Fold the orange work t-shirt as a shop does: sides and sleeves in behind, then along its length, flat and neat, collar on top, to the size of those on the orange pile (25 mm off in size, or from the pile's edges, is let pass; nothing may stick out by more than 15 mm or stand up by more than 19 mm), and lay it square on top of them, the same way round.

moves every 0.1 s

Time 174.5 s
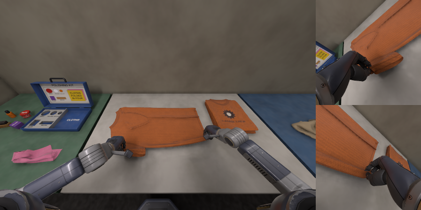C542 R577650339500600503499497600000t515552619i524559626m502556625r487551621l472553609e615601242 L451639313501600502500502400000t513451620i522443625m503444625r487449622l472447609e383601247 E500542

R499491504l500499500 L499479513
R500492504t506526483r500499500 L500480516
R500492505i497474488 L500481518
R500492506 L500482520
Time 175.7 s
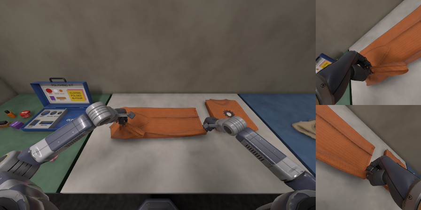C542 R577643349500600503499497600000t515552619i522559626m502556625r487550621l472552609e616597252 L451619344500600502500502400000t513451620i522443625m503444625r487449622l472447609e387591275 E500542

R499498509 L499498529e507494516
R500499508 L500499529e508494516
R500500508 L500500528e508495515
R500501508 L500503526
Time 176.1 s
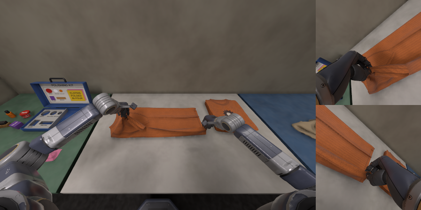C542 R577643353500600503499497600000t515552619i522559626m502556625r487550621l472552609e616596256 L451619357500600502500502400000t513451620i522443625m503444625r487449622l472447609e390588282 E500542

R500502508 L499505526
R500502507 L499507525
R500503507 L500508524
R500503507 L500510522
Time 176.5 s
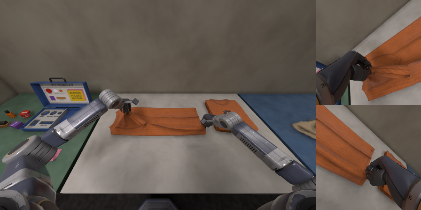C542 R577644356500600503499497600000t515552619i522559626m502556625r487550621l472552609e615596259 L451622367500600502500502400000t513451620i522443625m503444625r487449622l472447609e394588287 E500542

R500504506 L499512521e509499510
R499505505 L499512520
R499505505 L500512518
R500504504 L500513515
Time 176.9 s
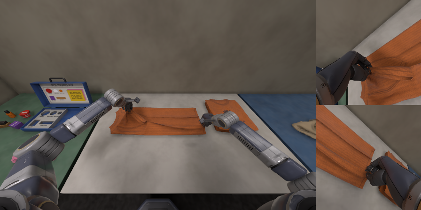C542 R577646359500600503499497600000t515552619i522559626m502556625r487550621l472552609e614597261 L451628377500600502500502400000t513451620i522443625m503444625r487449622l472447609e398588291 E500542

R500504503e499498505 L500512513
R499504503 L499510511
R499503503 L500510509
R500503502 L500509507
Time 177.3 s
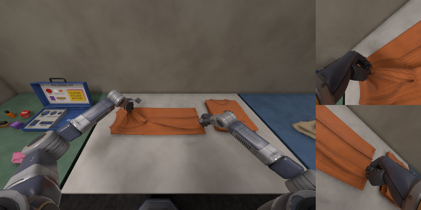C542 R576648361500600503499497600000t515552619i522559626m502556625r487550621l472552609e613597263 L451634382500600502500502400000t513451620i522443625m503444625r487449622l472447609e401590293 E500542

R500503501 L500508506
R500503501 L499507506
R500502501 L499507505
R499502501 L500507504
